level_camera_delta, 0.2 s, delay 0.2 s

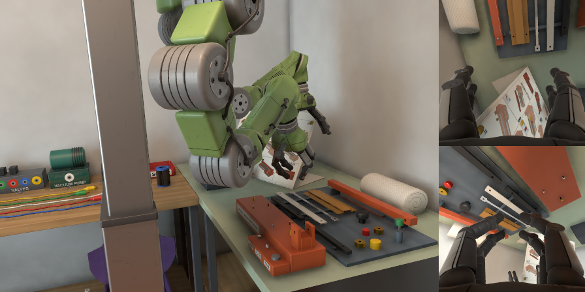R 198 307 1001, 22 90 37, -88 2 47, 25, tips 18 -21 146, 18 21 147, -18 21 147, -18 -20 147. L 295 266 1296, 12 99 -9, -98 11 -15, 126, tips 18 74 147, 18 -74 147, -18 -74 147, -18 74 147. Base. Camera 472, -1 22 98, 100 6 0

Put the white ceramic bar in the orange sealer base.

R510530525480472498501t500500500i500500500m500500500r500500500 L500500500
